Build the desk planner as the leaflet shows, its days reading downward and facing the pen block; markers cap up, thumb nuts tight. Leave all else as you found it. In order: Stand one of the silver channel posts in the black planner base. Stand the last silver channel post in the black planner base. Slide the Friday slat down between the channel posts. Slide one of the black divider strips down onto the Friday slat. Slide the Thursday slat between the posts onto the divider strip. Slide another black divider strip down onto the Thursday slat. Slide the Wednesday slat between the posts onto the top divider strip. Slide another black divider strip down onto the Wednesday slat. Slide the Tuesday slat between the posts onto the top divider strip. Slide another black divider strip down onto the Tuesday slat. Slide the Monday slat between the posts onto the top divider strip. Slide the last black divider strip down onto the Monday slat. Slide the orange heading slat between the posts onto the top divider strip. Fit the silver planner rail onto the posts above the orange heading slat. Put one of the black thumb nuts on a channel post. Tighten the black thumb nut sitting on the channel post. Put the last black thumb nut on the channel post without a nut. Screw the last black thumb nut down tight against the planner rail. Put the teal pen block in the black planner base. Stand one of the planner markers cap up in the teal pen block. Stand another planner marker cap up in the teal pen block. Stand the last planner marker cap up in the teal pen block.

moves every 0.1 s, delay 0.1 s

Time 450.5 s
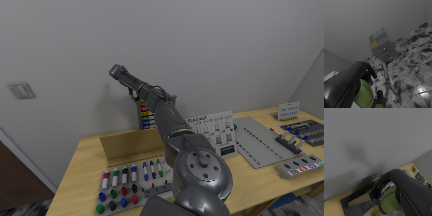C531 R458587426503600501566498575021t514528624i524565626m506564625r490543556l478541551e496556356 L329580148503600502590497543019t517477606i517429608m506456574r490460566l479461560e418551124 E434531

Rt501506499i499496499m500498499
R501501500t500499500i500501500m500501500
Rt500497500i500503500m500503500
Rt500496500i500505500m500505500
Rt501493500i500509499m500509500r500499502l501498502
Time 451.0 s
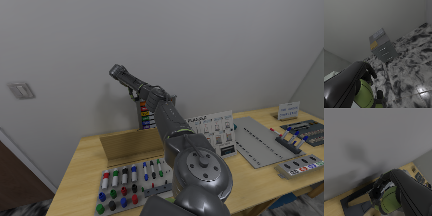C531 R458587426503600501566498575025t514526624i524567626m506565625r490543556l478541551e496556356 L329580148503600502590497543019t517477606i517429608m506456574r490460566l479461560e418551124 E434531

R501499500t501495500i500506499m500507500r500498506l501498505
Rt501497500i500503500m500504500r500499504l501498505
Rr500499503
R501499499500494500500r500498503l500500502
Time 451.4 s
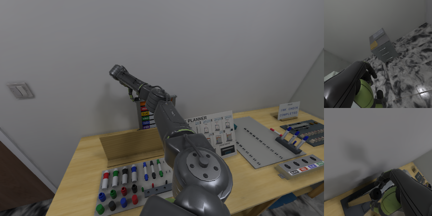C531 R458588426503600500566498575039t515520624i524574625m506574625r490541561l479539555e496556356 L329580148503600502590497543019t517477606i517429608m506456574r490460566l479461560e418551124 E434531

R501499499500486500500i500499500r500498503l500500502
R502499500500474500500r500499503
R502498500499463500500l500500502
R502498499499457500500
